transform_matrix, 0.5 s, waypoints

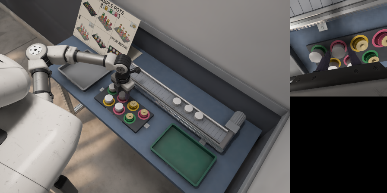R 628 -103 54, 0 0 -100, -29 -96 0, 52. Base. Camera 39 -418 1004, 54 18 -82, 42 -91 8
matrix: 0.958 -0.288 0.002 0.628 -0.288 -0.958 0.003 -0.103 0.001 -0.004 -1.000 0.054; gripper: 0.052
base: 0.000 0.000 0.000

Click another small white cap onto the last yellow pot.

matrix: 0.958 -0.288 0.002 0.631 -0.288 -0.958 0.003 -0.112 0.001 -0.004 -1.000 0.095
